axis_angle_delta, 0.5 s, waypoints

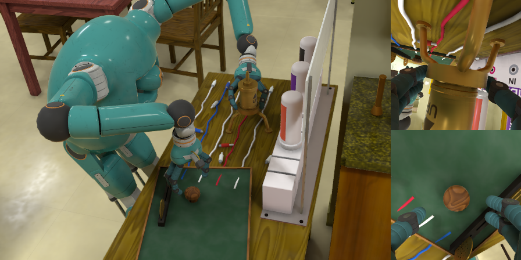R 446 -365 81, 1 1 -100, -56 -82 -1, 76, tips 0 -47 145, 12 46 146, -12 46 147. L 497 20 84, 27 -85 -45, 92 36 -14, 71, tips 0 42 147, 12 -40 149, -12 -51 147. Base. Camera 901 -1252 1046, -34 71 -62, 93 37 -9

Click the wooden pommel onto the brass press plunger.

right position: -0.1 0.0 -1.1; rotation: -0.48 -0.15 0.86 0.9; gripper: 6.6; thumb: 0.0 0.6 0.0; index: 0.0 -0.5 0.0; middle: 0.0 -0.4 0.0
left position: 0.0 0.0 0.0; gripper: 5.6; thumb: 0.0 -1.6 -0.2; index: 0.0 2.4 -0.4; middle: 0.0 0.0 0.0
base: 0.0 0.0 0.0
